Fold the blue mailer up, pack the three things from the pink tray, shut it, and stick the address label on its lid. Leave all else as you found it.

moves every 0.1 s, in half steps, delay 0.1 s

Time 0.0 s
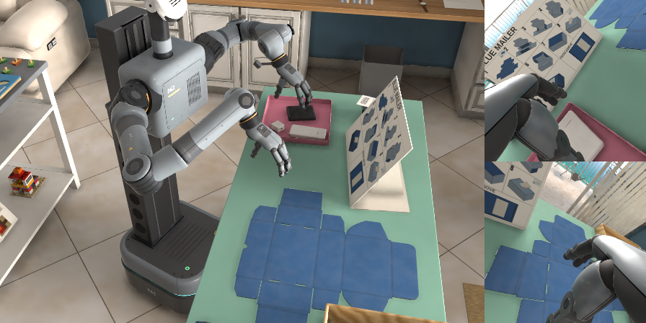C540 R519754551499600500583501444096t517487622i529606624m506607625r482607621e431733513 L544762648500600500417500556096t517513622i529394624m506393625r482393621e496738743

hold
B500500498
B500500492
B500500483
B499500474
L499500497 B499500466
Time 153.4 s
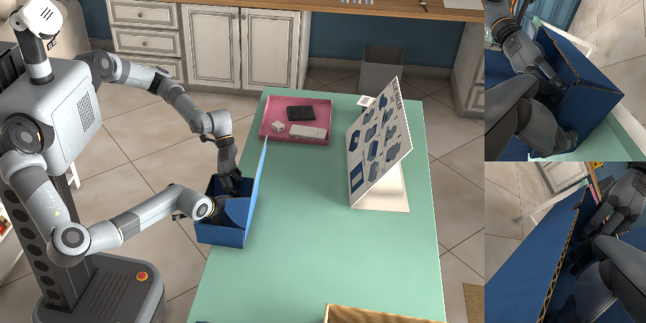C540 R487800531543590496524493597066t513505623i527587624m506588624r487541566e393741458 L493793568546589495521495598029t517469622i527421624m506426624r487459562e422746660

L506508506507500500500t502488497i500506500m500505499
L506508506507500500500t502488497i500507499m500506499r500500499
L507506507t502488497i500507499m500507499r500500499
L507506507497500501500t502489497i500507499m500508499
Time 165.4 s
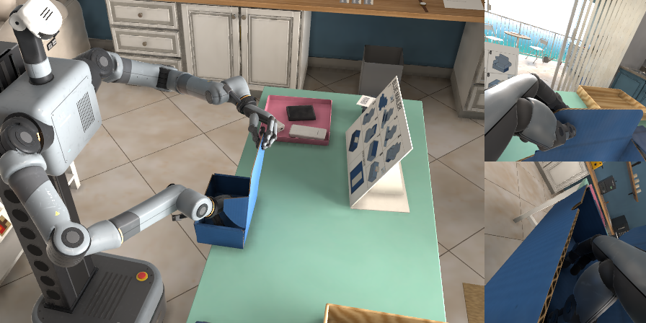C540 R487800531543590496524493597066t513506623i527587624m506588624r487541566e393741458 L513740553494556417404521521000t518461623i524446625m506450624r487459557e428742656

L501530503486498435500t502474488i499518492r500499499
L504538500487498433500t500475488i498520491m500513492
L512546500486498435500
L516554500488498436500e515492498
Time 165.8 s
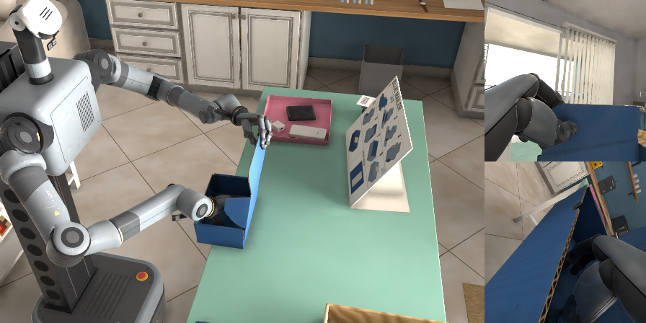C540 R487800531543590496524493597066t513506623i527587624m506588624r487541566e393741459 L512741553519543412427566516000t520459622i524442625m506451624r486458556e420750657

L516558500488498439500t501475487i498519492
L516558500489498442500
L519556500489498442500
L519556500490500444500
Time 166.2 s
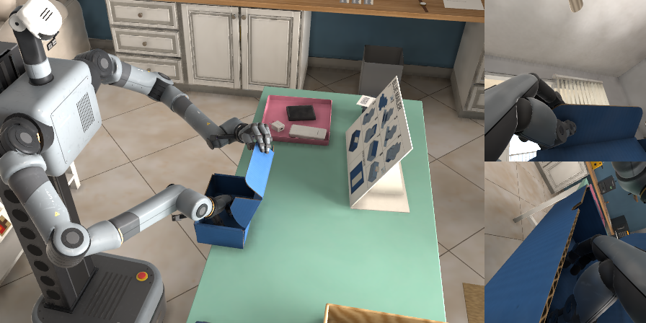C540 R487800531543590496524493597066t513506623i527587624m506588624r487541566e393741458 L514747553535520408466594507000t520457622i524443625m506448625r486458556e424750654

L516552500489500449500
L513538501494500468500
hold
Lt502476488i499517493m500517490
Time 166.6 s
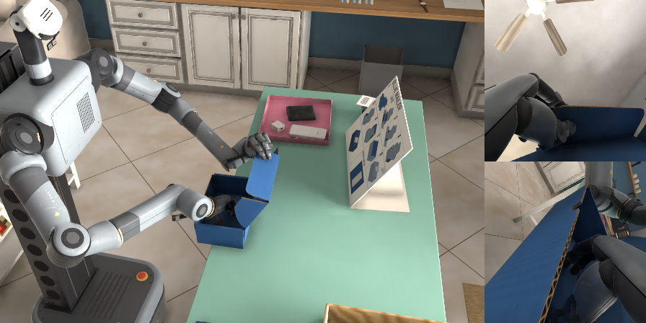C540 R487800531543590496524493597066t513506623i527587624m506588624r487541566e393741458 L515753552539499408500600499000t519458622i524443625m506447625r486458556e431752640

hold
L505512503503500507500t501482492i499513495m500513493
L495496504508500533500t500494498i500504499m500505498e466508545
L486478508513500559500t500501500i500499500m500499500
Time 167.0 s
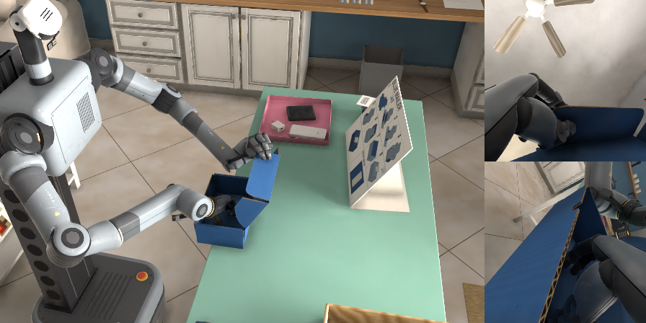C540 R487800531543590496524493597066t513506623i527587624m506588624r487541566e393741458 L515754552538499408502600500000t519458622i524443625m506447625r486458556e431752640

L477464519515500575500i500498500
L474460531516502580500t500501499m500499499
L482468557516502566500t500502500i500498500m500499499
L497478585511502544500t500506500i500495500m500494499r500501502
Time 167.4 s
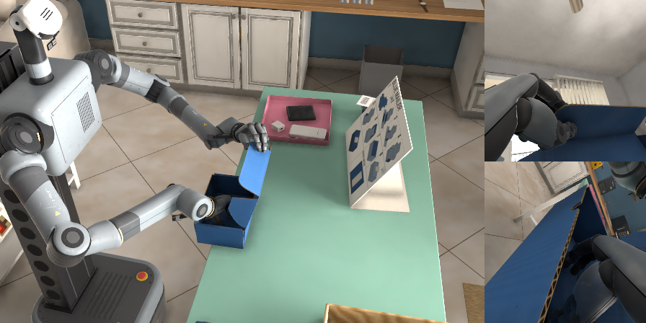C540 R487800531543590496524493597066t513505623i527587624m506588624r487541566e393741458 L510747557532527409454588510001t519460622i525441625m506444626r486458556e418751658

L513494602505500534500t499514501i501491499m500488499r500501505
L523506601502500532500t498518501i501487499m500485500r500502506
L526526577502500543500t498519501i501485500m500483500r500502506
L526544546501498559500t499518500i501485500m500484500r500501505
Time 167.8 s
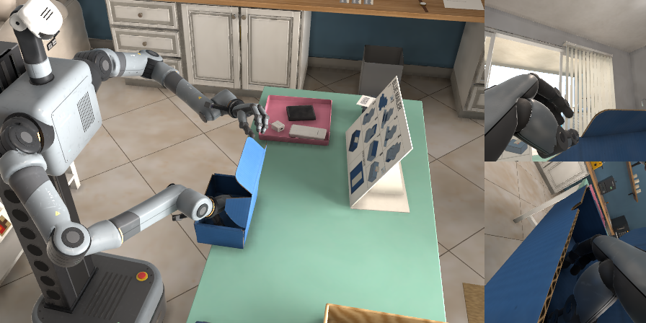C540 R487800531543590496524493597066t513505623i527587624m506588624r487541566e393741458 L509744574524539411433573514018t519469623i525434625m506435624r487459560e413733674

L526554523503498568500t499511500r500500504
L524558515504498570500
L524556515502498569500e547418484
L523556516502496569500e550434476
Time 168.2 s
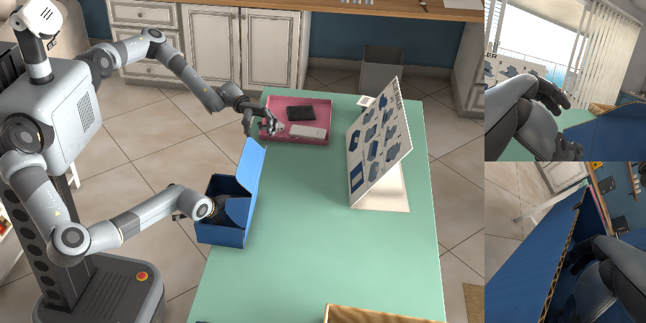C540 R487800531543590496524493597066t512505623i527587624m506588624r487541566e393741458 L513753584506546412408537514054t517488623i527418625m506418625r487460566e420714677

Re500506504 L518544513504496551500e534454479
L512524507501498524500
hold
hold
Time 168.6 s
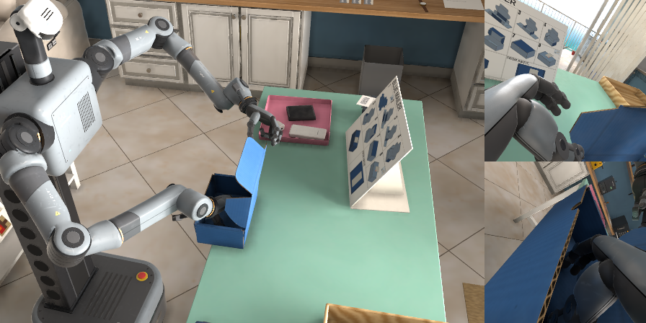C540 R487800531543590496524493597066t513505623i527587624m506588624r487541566e393740458 L515761587489547412401498511056t517489623i527417625m506417625r487460566e427704673

L506504499502500501500
hold
L504508493
L500518474500502504500
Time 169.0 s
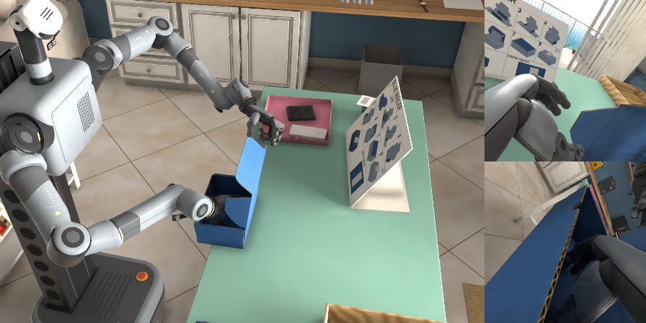C540 R487800531543590496524493597066t512505623i527587624m506588624r487541566e393740458 L515762588489547412401497511056t517489623i527417625m506417625r487460566e427704673

L495528455500504507500
L496532446502504508500
L491530450502504508500
L475522468500504507500
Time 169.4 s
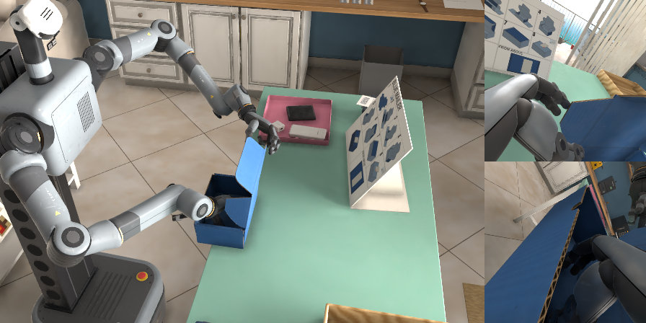C540 R487800531543590496524493597066t512505623i527587624m506588624r487541566e393740458 L513765581486547413401494513056t517489623i527417625m506417625r487460566e430707670

L461514488500506504500
L452508499500508500500
L450504497500508496500
L450504486500508493500
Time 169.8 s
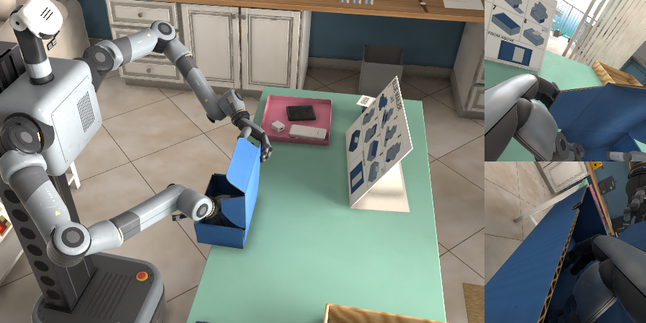C540 R487800531543590496524493597066t512505623i527587624m506588624r487541566e393740458 L504768576480546414402490517057t517489623i527417625m506416625r487460566e427708672

L455504470497510489500m500503500
L467502454497512486500
L480500441494514487500i500505500
L493496435495512490500
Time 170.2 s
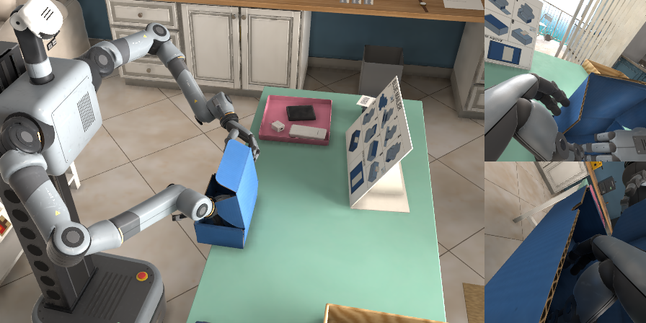C540 R487800531543590496524493597066t512504623i527586624m506588624r487541566e393740458 L495769573480548415403498522058t517489623i527413624m506417625r487460566e422713675

R496542491 L507500446i500503500
L512504470
R497542493 L508504491500502500500m500499500
Lm500499500
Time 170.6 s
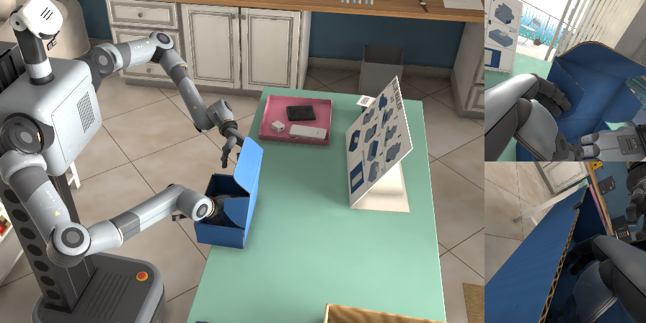C540 R487800531543590496524493597066t512505623i527587624m506588624r487541566e393740458 L493768562477547415404503527055t517489623i527420624m506418625r487460566e425718672

Li500498501
hold
R497532493t504506500i500496501m500495500 L505504503503498499500t500503500i500495500m500497500
R496494495t505516499i499491500m500490499r500500498 L501502522508494495500t500507500i501489500m500493500
